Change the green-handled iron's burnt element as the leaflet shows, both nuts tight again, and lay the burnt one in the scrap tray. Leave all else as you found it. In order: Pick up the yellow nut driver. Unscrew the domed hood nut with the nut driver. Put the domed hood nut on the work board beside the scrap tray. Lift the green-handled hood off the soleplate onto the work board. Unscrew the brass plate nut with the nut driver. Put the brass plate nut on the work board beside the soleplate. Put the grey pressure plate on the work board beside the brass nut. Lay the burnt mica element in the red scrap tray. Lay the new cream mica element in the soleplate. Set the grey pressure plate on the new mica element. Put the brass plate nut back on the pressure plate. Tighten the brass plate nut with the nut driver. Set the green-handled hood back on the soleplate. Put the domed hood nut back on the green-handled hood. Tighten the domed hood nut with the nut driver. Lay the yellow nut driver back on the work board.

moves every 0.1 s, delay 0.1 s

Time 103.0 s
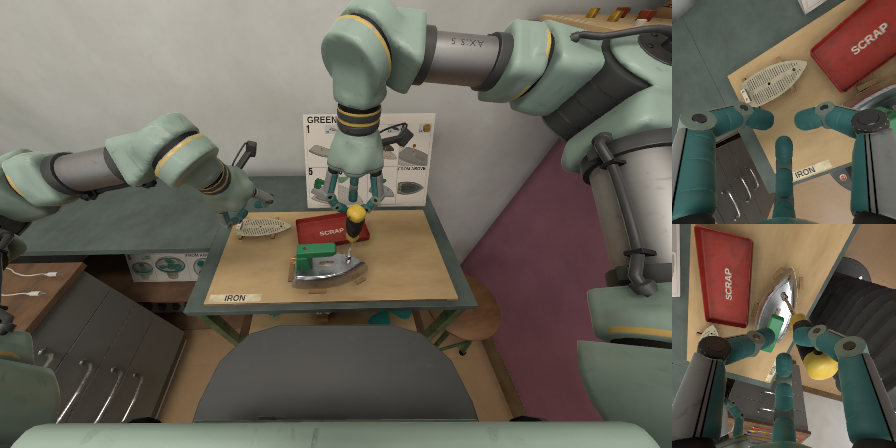C548 R506574329500600500485500401022t500481646i517509646m483510646e575522317 L448591345503587548600496501024t500520633i517490633m483490633e380550299

R501499499500523500500
R501499499500523500500
R501499499500524500500
R501499498500523500500
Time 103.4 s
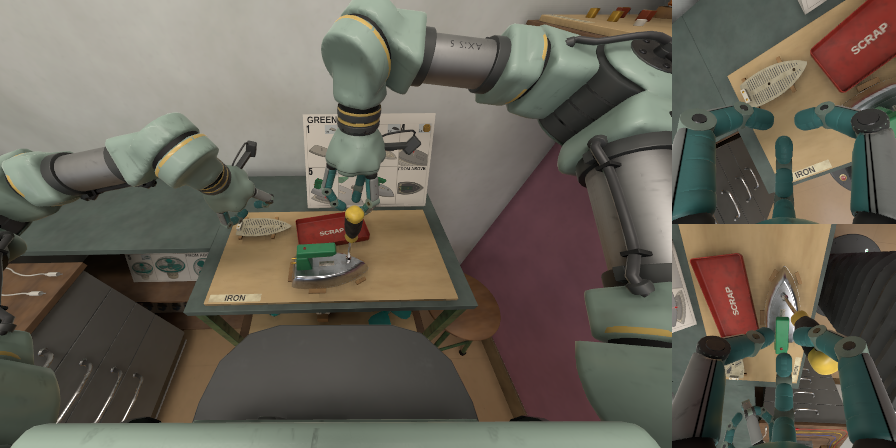C548 R506574330500600500457500410023t500480646i517509646m483510646e575523318 L448591345503587548600496501024t500520633i517490633m483490633e380550299

R502499498500523500500
R502499498500523500500
R502499499500523500500
R501499499500523500500i500501501
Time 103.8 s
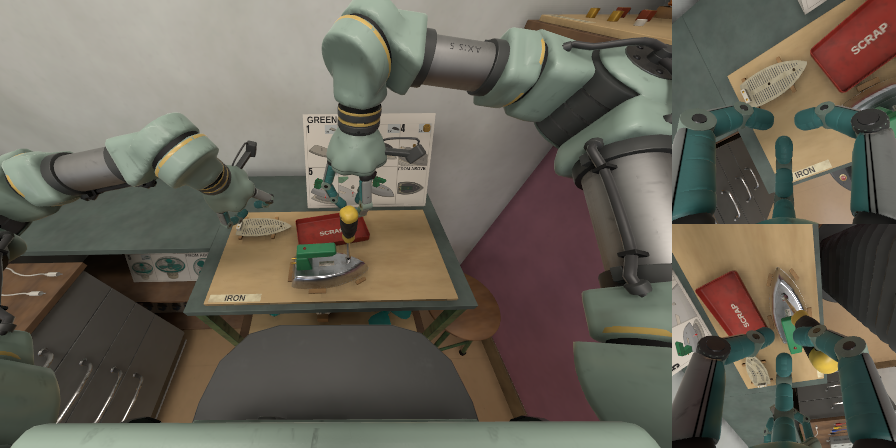C548 R506574329501600500432500427023t500480646i517509646m483510646e575524318 L448591345503587548600496501024t500520633i517490633m483490633e380550299

R501498499500523500500
R501498498501523500500e499509503
R501499498501523500500
R501500498500523500500i500501500
